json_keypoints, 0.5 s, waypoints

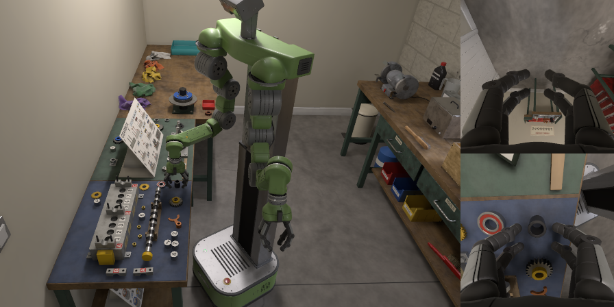R 290 -170 836, -1 0 -100, -86 50 1, 49, tips 18 -32 147, 18 32 147, -18 32 146, -18 -32 146. L 282 569 1122, 18 33 -93, -88 47 0, 23, tips 19 19 147, 18 -20 146, -18 -20 147, -18 20 147. Base. Camera 850 1095 2023, -47 -67 -58, -84 54 5
{"right": {"points": [291.6, -169.6, 956.3, 320.2, -187.4, 836.1, 260.8, -152.8, 836.5], "thumb": [18.4, -32.4, 146.7], "index": [18.4, 32.3, 146.6], "middle": [-18.4, 32.3, 146.3], "ring": [-18.4, -32.3, 146.5]}, "left": {"points": [260.0, 530.1, 1233.7, 262.7, 579.7, 1122.3, 300.4, 559.3, 1122.4], "thumb": [18.9, 19.2, 146.7], "index": [18.4, -19.7, 146.4], "middle": [-18.4, -19.9, 146.8], "ring": [-18.4, 20.2, 146.7]}, "base": [0.0, 0.0, 0.000]}

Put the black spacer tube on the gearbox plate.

{"right": {"points": [290.1, -169.6, 956.4, 312.4, -182.7, 836.5, 267.9, -157.4, 836.3], "thumb": [18.3, -21.4, 146.7], "index": [18.4, 21.3, 146.6], "middle": [-18.4, 21.3, 146.3], "ring": [-18.4, -21.3, 146.4]}, "left": {"points": [259.6, 529.9, 1233.9, 262.8, 579.1, 1122.4, 300.6, 558.8, 1122.8], "thumb": [18.9, 19.0, 146.3], "index": [18.4, -19.1, 146.4], "middle": [-18.4, -19.8, 146.9], "ring": [-18.4, 20.5, 146.7]}, "base": [0.4, 0.3, 0.000]}
